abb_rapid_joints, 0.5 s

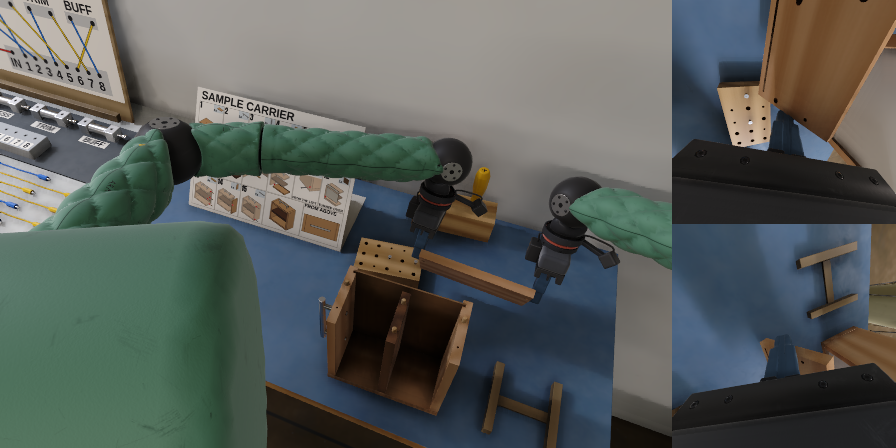R joints 96 49 -118 102 104 -79 -39, 705 -295 128, -33 0 -94, -94 7 33, 0. L joints 75 20 -88 90 92 -96 -23, 722 -57 129, -33 5 -94, -94 5 33, 0. Torso joints 758. Base. Camera 97 -125 931, 60 24 -76, 38 -93 0
T_ROB_R: MoveAbsJ [96.1,49.1,-117.6,101.6,104.2,-79.0,-38.7], vmax, fine, tool0;
T_ROB_R: g_MoveTo 0.0;
T_ROB_L: MoveAbsJ [74.7,19.9,-87.9,89.7,92.0,-95.6,-23.0], vmax, fine, tool0;
T_ROB_L: g_MoveTo 0.0;
Set_torso [757.9];
Set_base [0.0,0.0,0.0];

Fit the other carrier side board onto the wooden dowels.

T_ROB_R: MoveAbsJ [89.6,42.8,-118.6,91.5,121.4,-90.0,-45.4], vmax, fine, tool0;
T_ROB_L: MoveAbsJ [70.1,17.1,-89.1,79.5,109.0,-103.3,-28.5], vmax, fine, tool0;
Set_torso [756.1];
Set_base [0.1,0.0,0.0];
